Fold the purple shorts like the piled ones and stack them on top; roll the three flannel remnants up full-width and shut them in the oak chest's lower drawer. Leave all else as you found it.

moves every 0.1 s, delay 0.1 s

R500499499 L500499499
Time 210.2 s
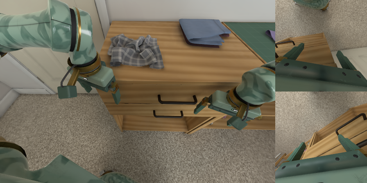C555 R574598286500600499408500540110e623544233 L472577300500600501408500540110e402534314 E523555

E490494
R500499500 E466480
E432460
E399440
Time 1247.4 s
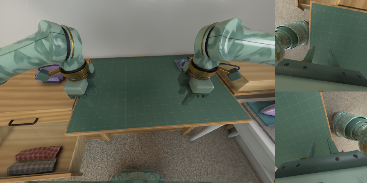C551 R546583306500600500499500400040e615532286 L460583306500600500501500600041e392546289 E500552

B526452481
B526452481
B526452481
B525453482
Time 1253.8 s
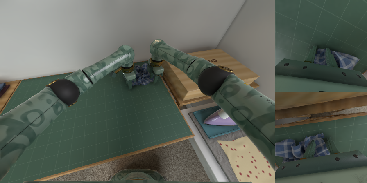C551 R527621368500600500533500406040e561556304 L489620356500600501458499591031e441567301 E500552

L500500499
R500499499500500500491 L500500499500500500493
hold
hold
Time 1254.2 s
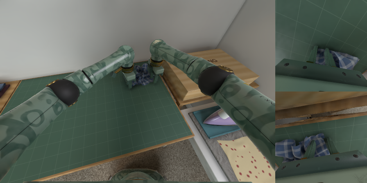C551 R527621367500600500533500406031e561556304 L489620356500600501458499591025e441567301 E500552

hold
R500500500500500500492 L500500499499500500495
hold
hold
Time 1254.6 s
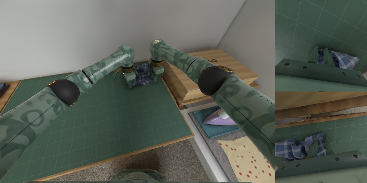C551 R527621368500600500533500406023e561556304 L489620356500600500458500591020e441567301 E500552

R500499499500500500490 L500500500500500500494
R500499499500500500490
R500499500500500500503 L501500499
R500500500501500500495 L501500499500500500495
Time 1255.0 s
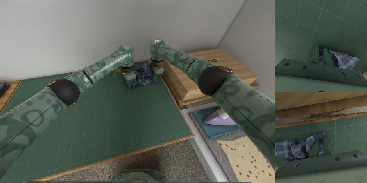C551 R527621367500600500533500406016e561556304 L489620356500600500458500591014e441566302 E500552

hold
L500500499
R501499499500500500503
hold
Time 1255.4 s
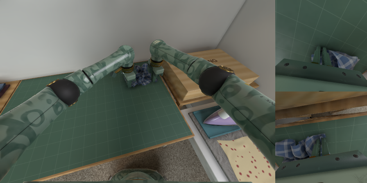C551 R527621368500600501533501406006e562556304 L489620356500600500458500591008e441567302 E500552

hold
R499500500500500500495 L500500499500500500495
hold
hold
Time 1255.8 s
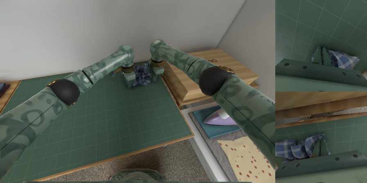C551 R527621368500600500533501406002e562556304 L489620356500600501458500591002e441567302 E500552

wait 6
R500500500
hold
hold
R500490496501501500500 L499490496501501500500
R501480491502502500500 L498481493501502501500
R501474488502502501500 L496475492502503501500
